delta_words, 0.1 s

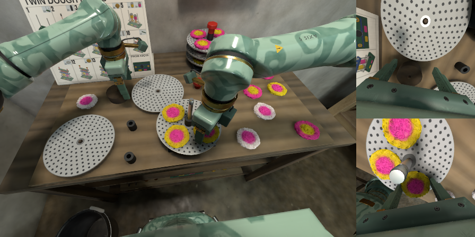R 82 348 195, 0 100 0, 61 0 79, 72. L -185 357 382, 0 100 0, 13 0 -99, 92. Base. Head -7 56. Camera 427, 0 83 56, 100 0 0

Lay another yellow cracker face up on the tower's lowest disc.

R down 8 tipaway 0 close 2 L right 0 B500500500
